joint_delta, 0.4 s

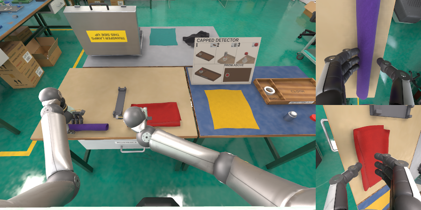R joints 31 3 -69 95 35 -92 34, 532 84 895, 52 1 -86, 86 1 52, 30, tips 0 -25 145, 23 23 147, 0 23 147, -23 23 147. L joints 19 8 23 85 -4 -107 -21, 525 445 835, -4 1 -100, -100 0 4, 42, tips 0 30 145, 23 -30 147, 0 -30 147, -23 -30 147. Torso joints 803. Base. Head 0 52. Camera 130 2 1523, 62 0 -79, 0 -100 0

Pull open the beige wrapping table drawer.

R500500500500500500500500t500500500i500500500m500500500r500500500 L497499500490500513500502t500502499i500500500r500500500 B500500500
